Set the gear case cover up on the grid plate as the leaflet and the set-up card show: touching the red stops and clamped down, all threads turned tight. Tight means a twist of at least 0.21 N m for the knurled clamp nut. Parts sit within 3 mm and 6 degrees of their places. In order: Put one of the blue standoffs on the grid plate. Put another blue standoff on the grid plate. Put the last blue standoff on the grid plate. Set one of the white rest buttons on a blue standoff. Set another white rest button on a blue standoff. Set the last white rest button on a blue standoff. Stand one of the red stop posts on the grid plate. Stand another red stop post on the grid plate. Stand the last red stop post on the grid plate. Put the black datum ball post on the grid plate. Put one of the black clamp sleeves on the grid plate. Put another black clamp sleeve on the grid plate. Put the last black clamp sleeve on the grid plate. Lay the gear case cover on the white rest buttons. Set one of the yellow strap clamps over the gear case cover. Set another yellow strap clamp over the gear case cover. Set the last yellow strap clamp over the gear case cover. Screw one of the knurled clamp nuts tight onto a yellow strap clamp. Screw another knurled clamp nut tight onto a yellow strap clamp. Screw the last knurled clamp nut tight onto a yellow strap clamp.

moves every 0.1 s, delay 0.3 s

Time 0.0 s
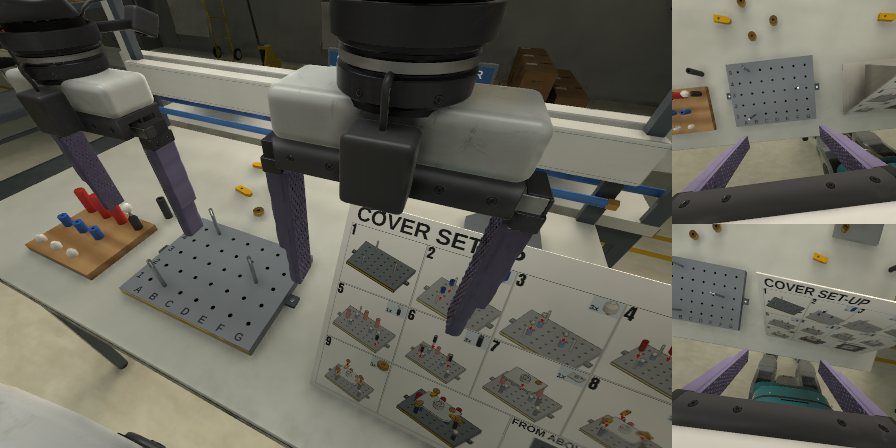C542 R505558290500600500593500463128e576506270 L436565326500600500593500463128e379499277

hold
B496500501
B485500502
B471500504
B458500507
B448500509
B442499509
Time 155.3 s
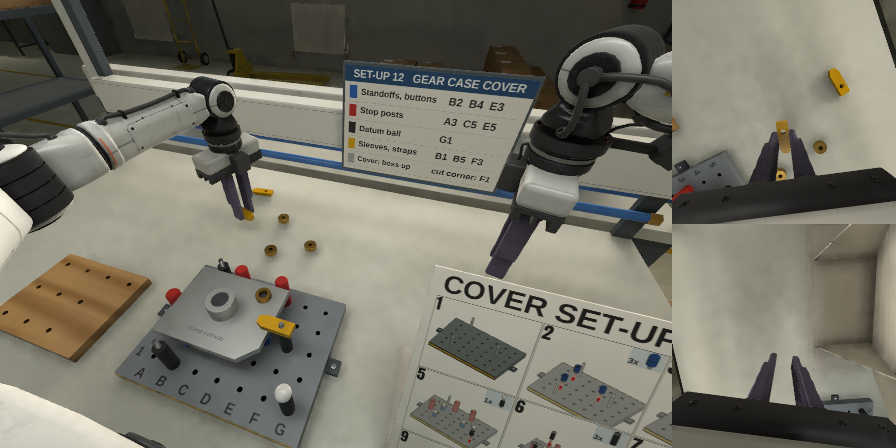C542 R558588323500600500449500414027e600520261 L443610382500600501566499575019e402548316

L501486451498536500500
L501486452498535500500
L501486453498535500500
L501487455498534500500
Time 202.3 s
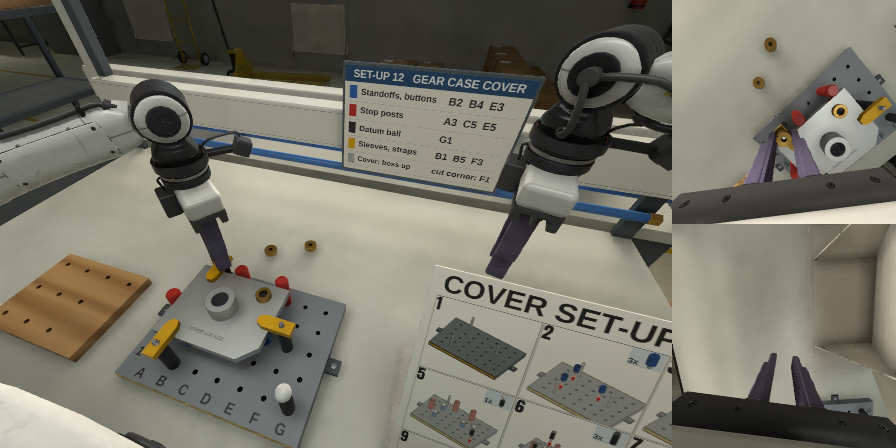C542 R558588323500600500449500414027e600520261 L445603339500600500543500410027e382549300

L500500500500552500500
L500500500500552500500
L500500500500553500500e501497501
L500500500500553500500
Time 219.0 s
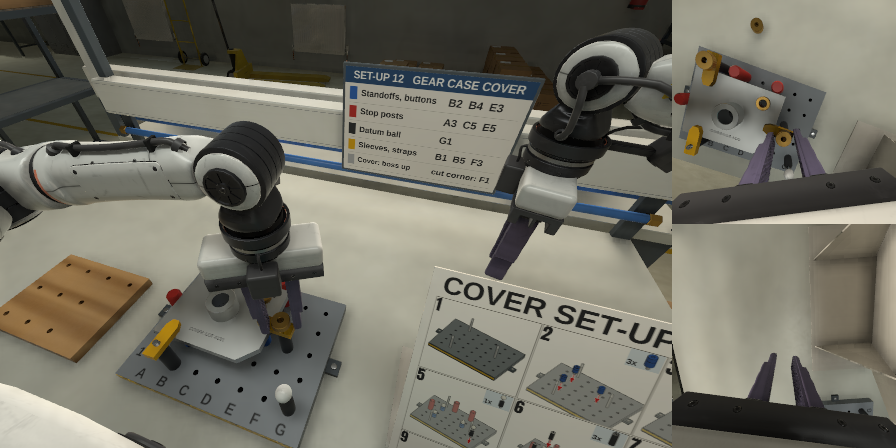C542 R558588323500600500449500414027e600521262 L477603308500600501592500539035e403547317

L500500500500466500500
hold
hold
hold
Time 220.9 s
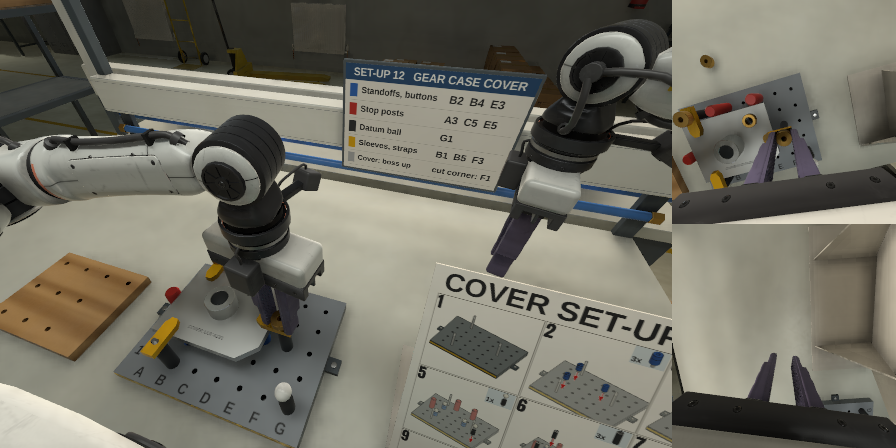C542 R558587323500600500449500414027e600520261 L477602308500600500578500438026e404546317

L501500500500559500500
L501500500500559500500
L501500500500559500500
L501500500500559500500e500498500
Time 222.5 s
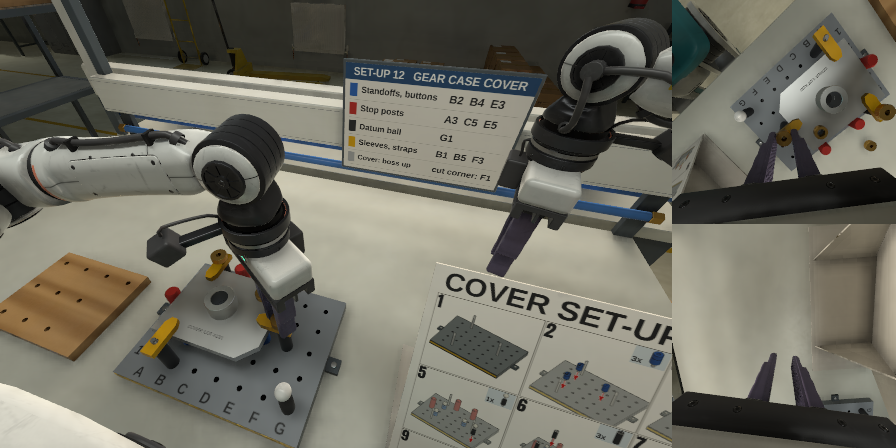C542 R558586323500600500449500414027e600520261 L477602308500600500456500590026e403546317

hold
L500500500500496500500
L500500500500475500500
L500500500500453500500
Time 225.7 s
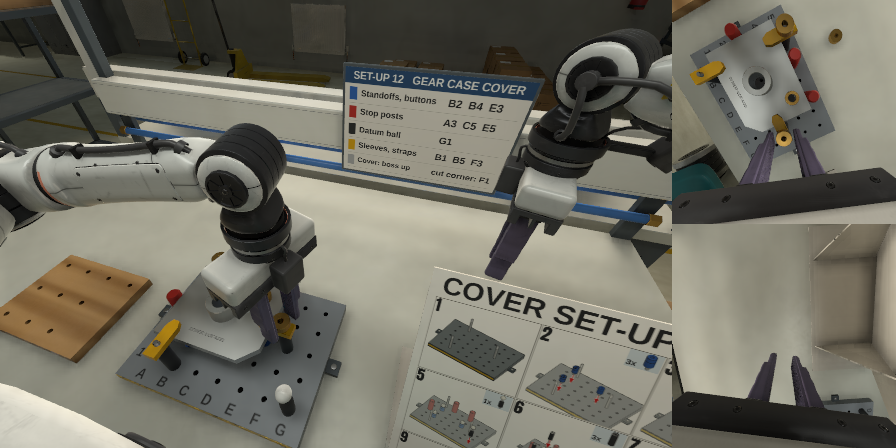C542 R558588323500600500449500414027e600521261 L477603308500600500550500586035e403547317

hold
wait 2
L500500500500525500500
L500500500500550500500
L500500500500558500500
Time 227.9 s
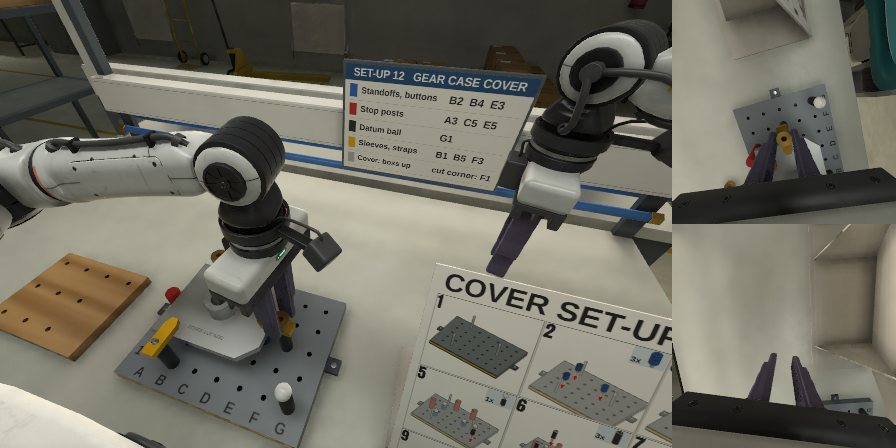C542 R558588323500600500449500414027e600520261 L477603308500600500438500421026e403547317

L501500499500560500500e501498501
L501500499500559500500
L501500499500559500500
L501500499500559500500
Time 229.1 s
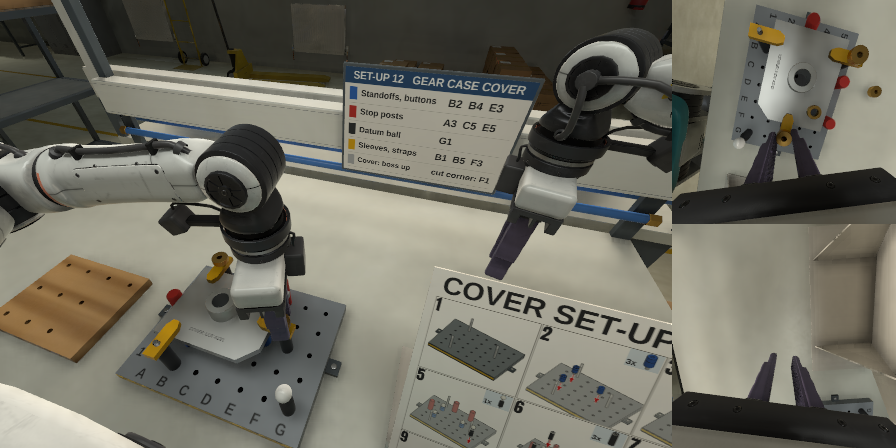C542 R558588323500600500449500414027e600521262 L477603308500600500496500600026e403548317

L500500500500495500500
L500500500500475500500
L500500500500453500500
L500500500500443500500e500497501
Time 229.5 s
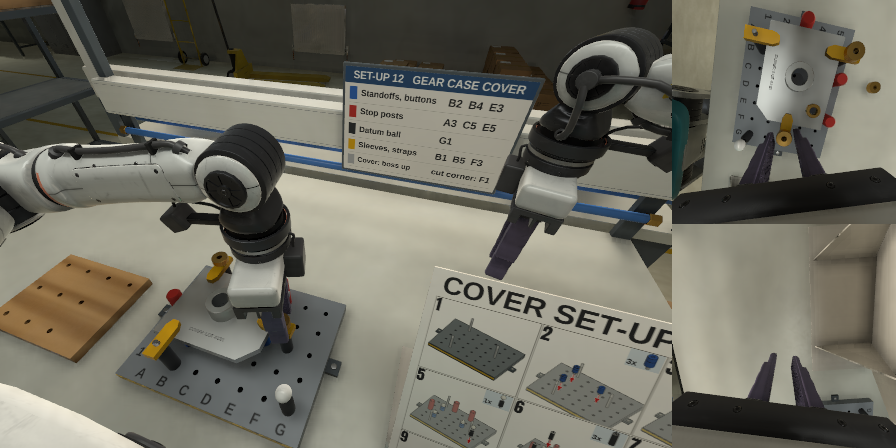C542 R558588323500600500449500414027e600521261 L477603308500600500496500600034e403548317

L500500500500441500500
L500500500500441500500
L500500500500441500500
L500500500500441500500
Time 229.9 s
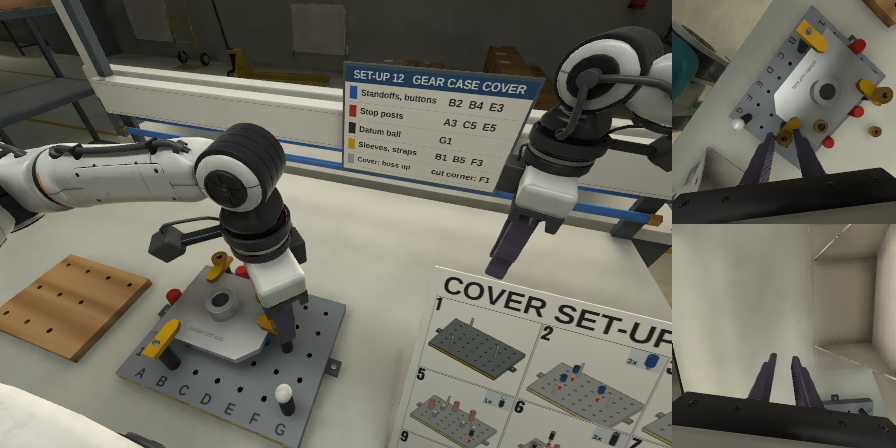C542 R558587323500600500449500414027e600520261 L477603308500600500441500581034e403547317

L500500500500441500500
L500500500500441500500e500498500
L500500500500441500500
L500500500500441500500
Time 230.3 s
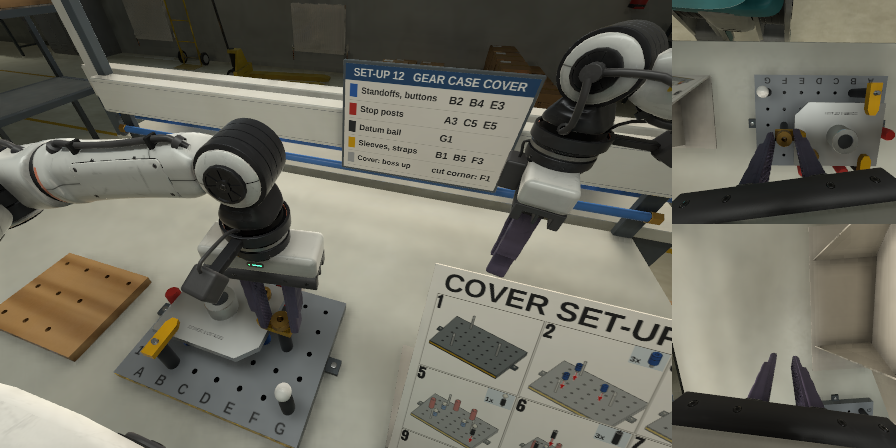C542 R558587323500600500449500414027e600520261 L477602308500600500400500493034e403547317

L500500500500442500500
L500500500500442500500
L500500500500441500500e499497500
L500500500500441500500
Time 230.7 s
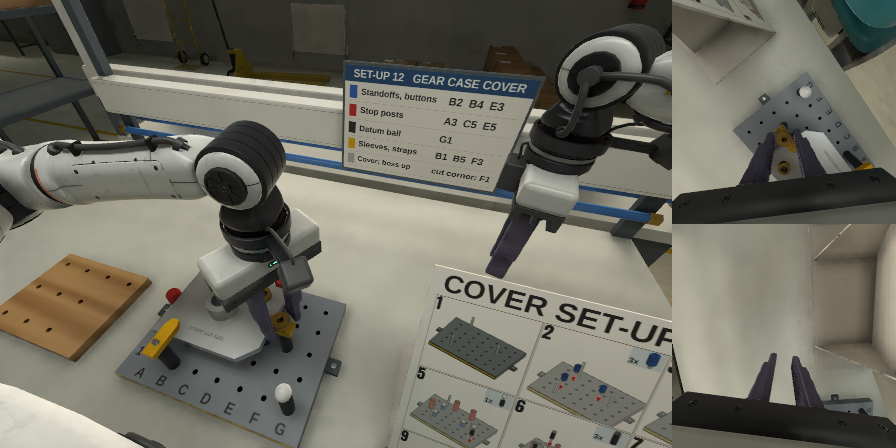C542 R558587323500600500449500414027e600520262 L477603308500600500434500425034e403547317

L500500500500441500500
L500500500500441500500
L500500500500441500500
L500500499500441500500
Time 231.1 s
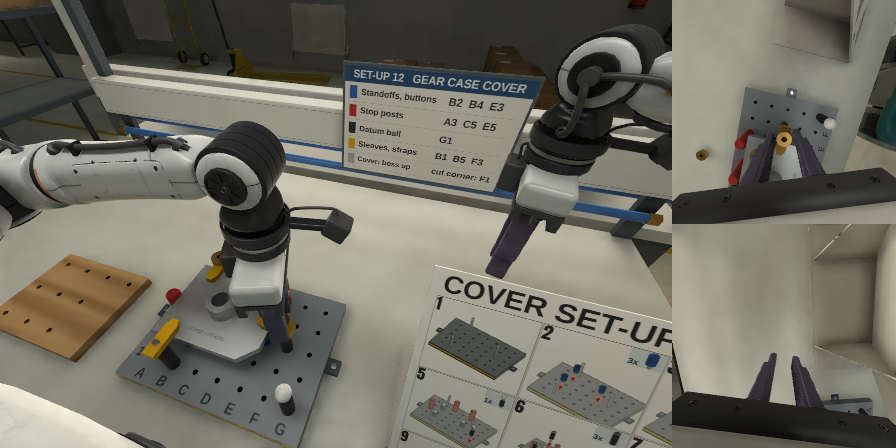C542 R558588323500600500449500414027e600520261 L477603308500600500528500404034e403547317

L500500500500441499500e498497499
L500500500500441499500
L500500500499441500500
L500500500499441500500
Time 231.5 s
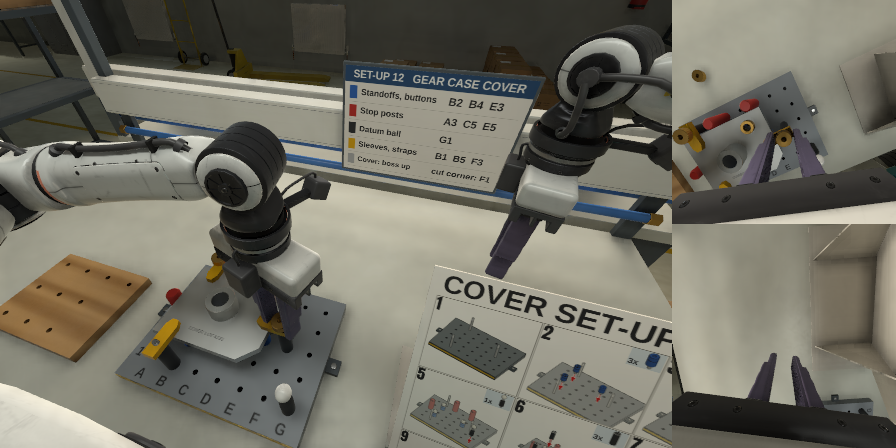C542 R558588323500600500449500414027e600520261 L477603308500600500588501452034e404548317

L500500500500441500500
L500500500500442500500
L501500500500446500465e501497501
L500500500500466500500
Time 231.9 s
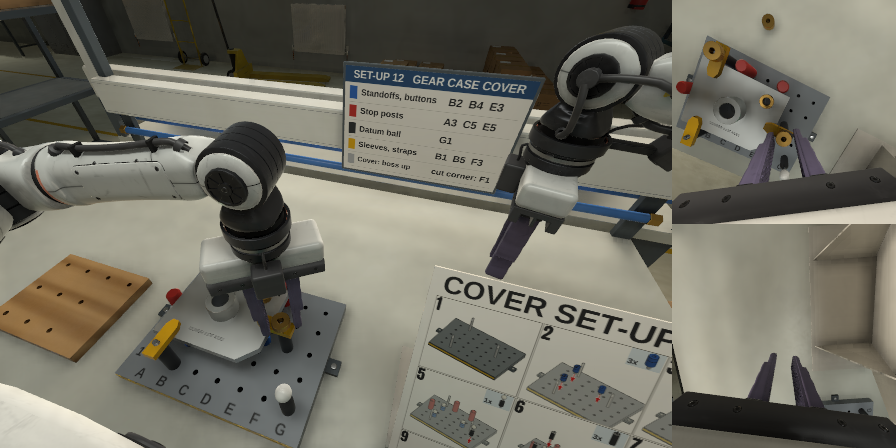C542 R558588323500600500449500414027e600520261 L477603308500600500592500538034e403548317

L500500500500488500500
hold
hold
hold
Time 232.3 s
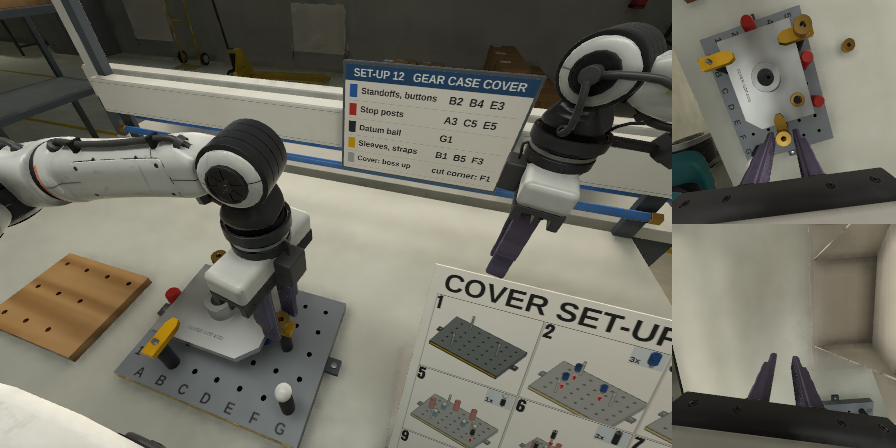C542 R558587323500600500449500414027e600520261 L477602308500600500542500591027e403546317

L500500500500525500500
L500500500500550500500
L500500500500558500500
L500500500500558500500
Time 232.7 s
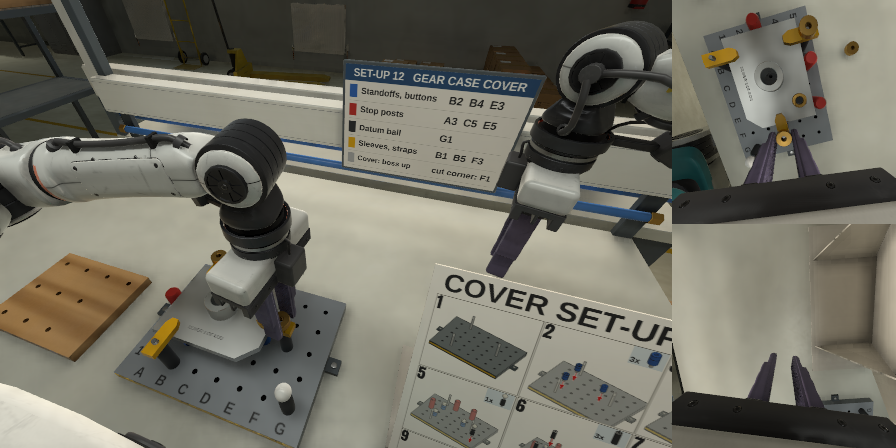C542 R558587323500600500449500414027e600520261 L477602308500600500555500584027e403546317

L500500500500559500500e500498500
L500500501500559500500
L501500501500559500500
L501500501500559500500
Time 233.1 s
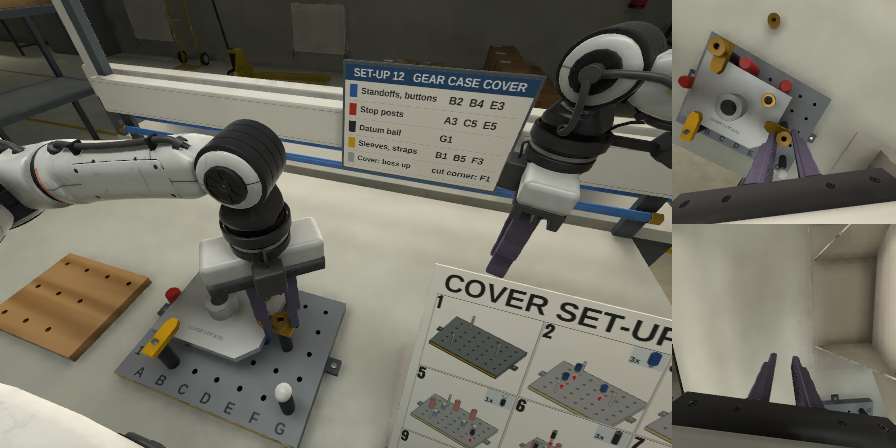C542 R558587323500600500449500414027e600520261 L477603308500600500599500511027e403547317

L501500501500559500500
L501500500500559500500e499498500
L501500500500559500500
L501500500500559500500
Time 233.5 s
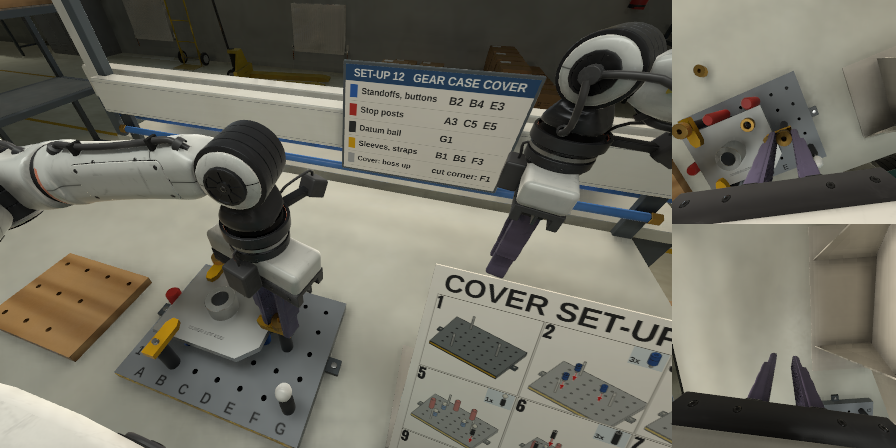C542 R558587323500600500449500414027e600520261 L477603308500600500570500429027e403547317

L501500500500559500500
L502500500500559500500
L502500500500559500500e501498501
L502500500500559500500
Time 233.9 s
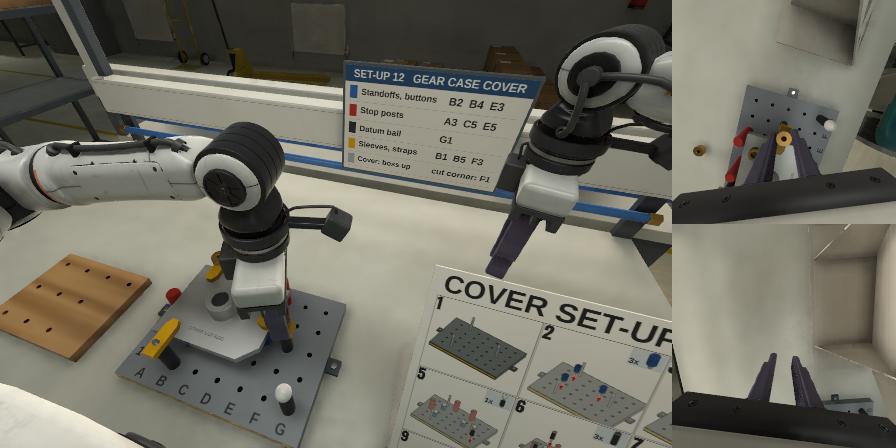C542 R558587323500600500449500414027e600520261 L477603308500600500489500401027e403547317

L501500499500559500500
L501500499500559500500
L501500499500559500500
L501500499500559500500e500498500
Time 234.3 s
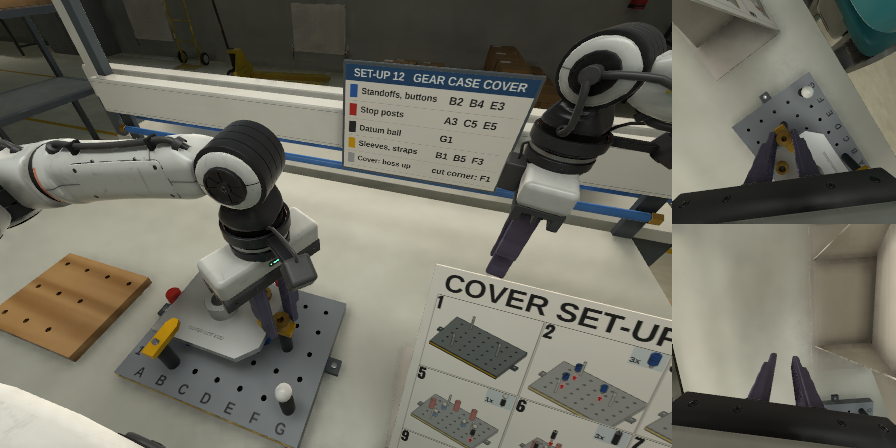C542 R558587323500600500449500414027e600520261 L477603308500600501415500447027e403547317

L501500499500559500500
L501500499500559500500
L500500499500559500500
L500500499500559500500
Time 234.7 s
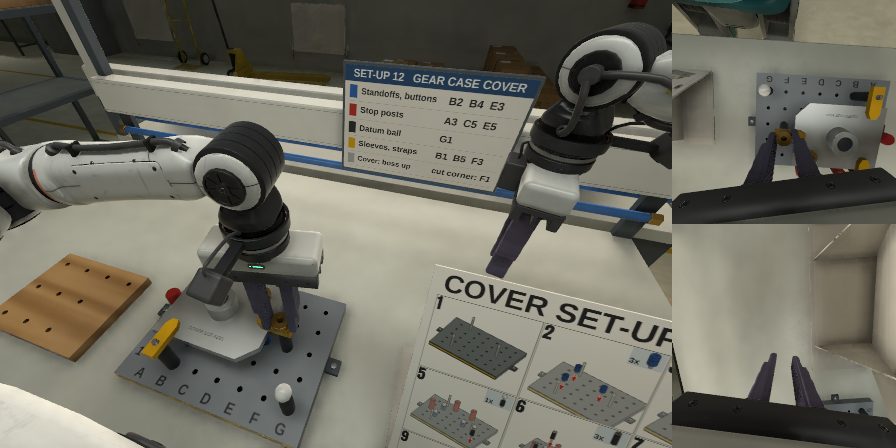C542 R558587323500600500449500414027e600520261 L477603308500600500405500532027e403547317

L500500499500559501500
L500500499500555501510e500498501
L500500500500534500508
L500500500500512500500
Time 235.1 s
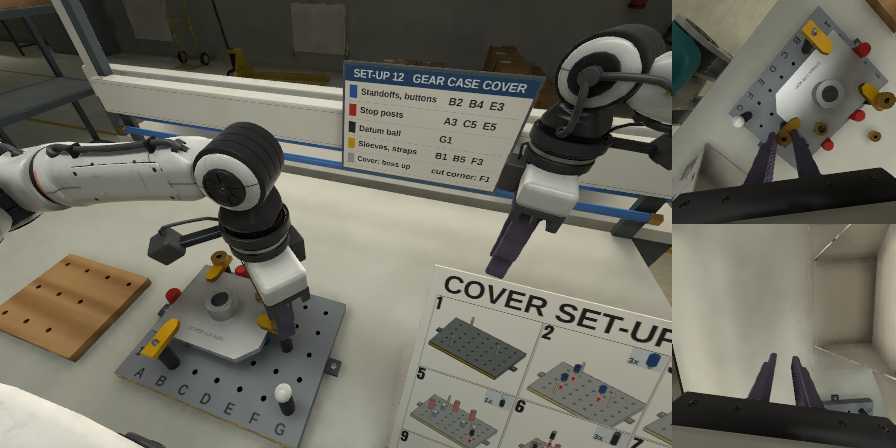C542 R558587323500600500449500414027e600520261 L477603308500600500466500594027e403548317

hold
hold
hold
L500500500500496500500
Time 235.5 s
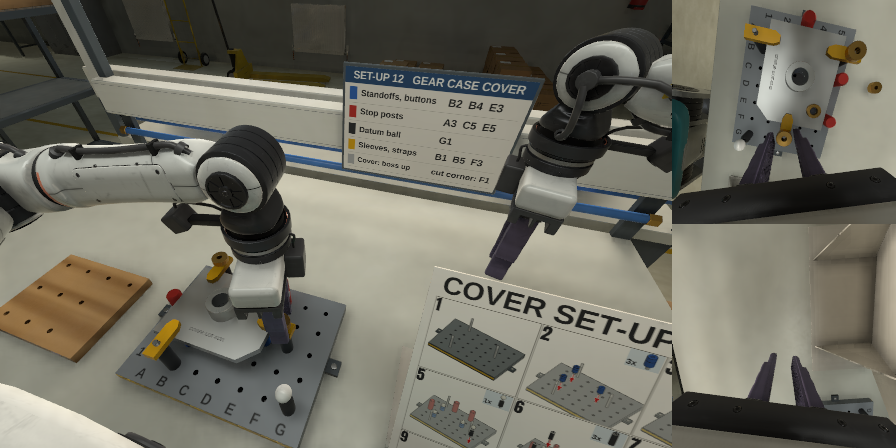C542 R558588323500600500449500414027e600521261 L477604308500600500496500600035e403548317

L500500500500475500500
L500500500500453500500
L500500500500444500500
L500500500500442500500e499499500
L500500500500441500500
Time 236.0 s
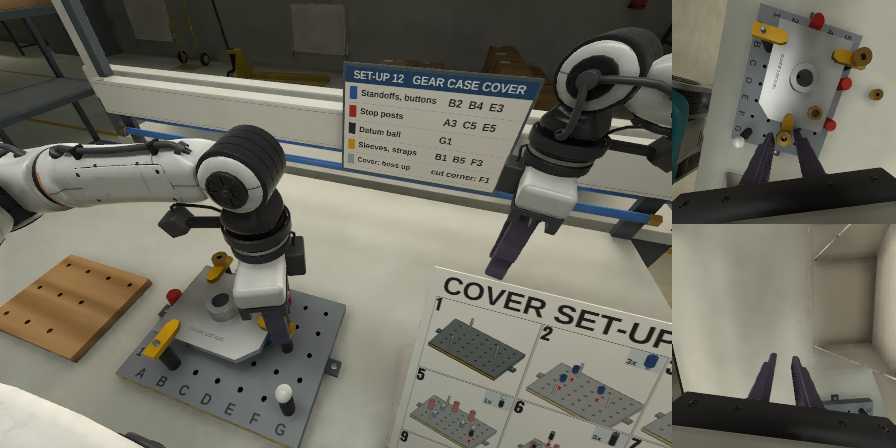C542 R558588323500600500449500414027e600521261 L477604308500600500480500598035e403548317

L500500500500441500500
L500500500500441500500
L500500500500441500500e499497500
L500500500500442500500
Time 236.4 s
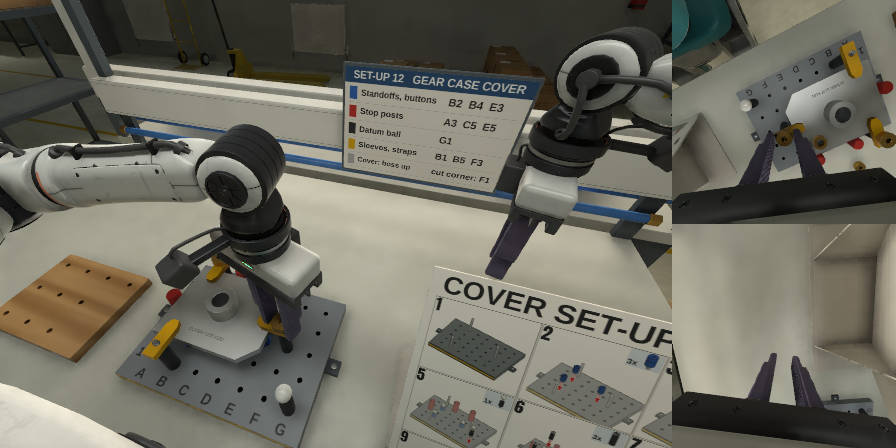C542 R558588323500600500449500414027e600520261 L477604308500600500407500538035e403548317

L500500500500442500500
L500500500500441500500
L500500500500441500500
L500500500499442500500
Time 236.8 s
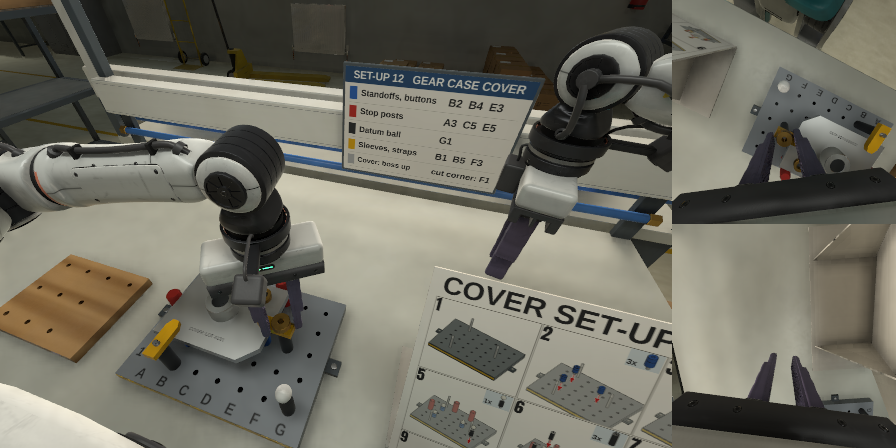C542 R558588323500600500449500414027e600521262 L477604308501600500412501452035e403548317

L500500500499442500500e500497500
L500500500500441500500
L500499500500441500500
L500500500499442500500
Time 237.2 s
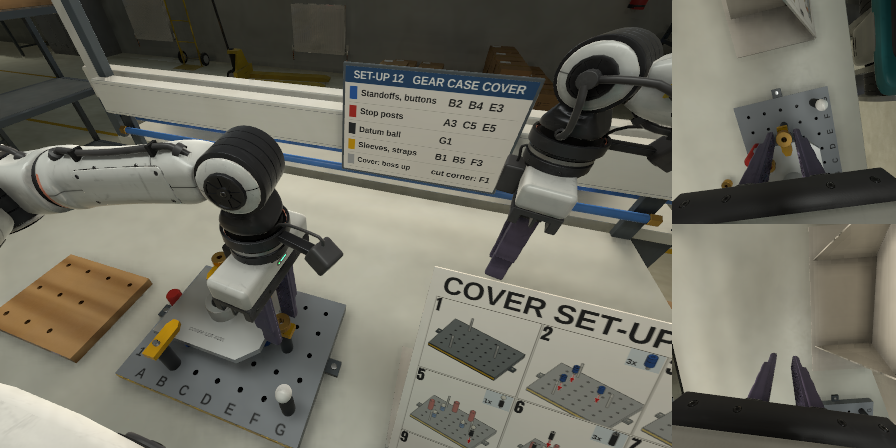C542 R558588323500600500449500414027e600521262 L477604308501600500471500404035e403549317

L500500500499446500465
L500500500500466500500
L500500500500488500500
hold
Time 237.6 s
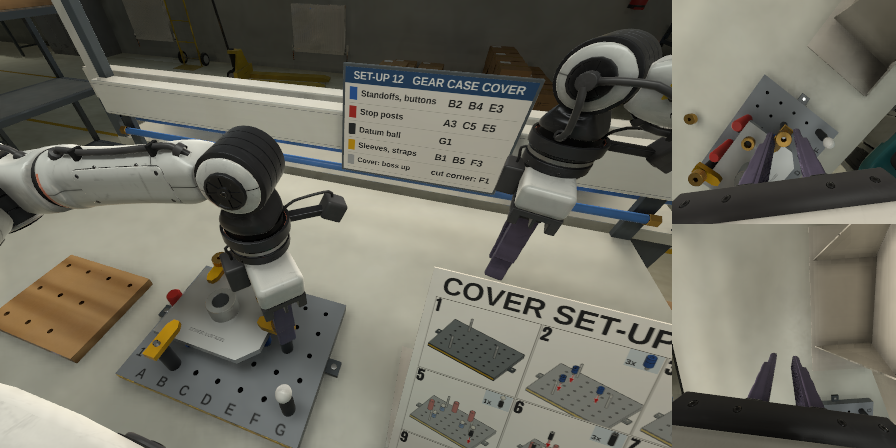C542 R558588323500600500449500414027e600521262 L477604308500600500565500424035e403549317

hold
L501500500500500500500
hold
hold
